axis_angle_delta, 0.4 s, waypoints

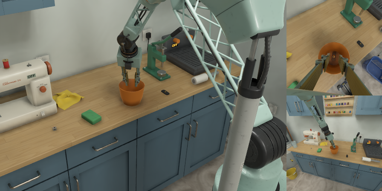R 938 -124 141, 25 -24 -94, -71 -71 -1, 40. Camera -395 814 1093, 67 -51 -54, -60 -80 2

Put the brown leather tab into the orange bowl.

position: -1.1 1.1 8.1; rotation: 0.06 0.97 -0.25 0.7
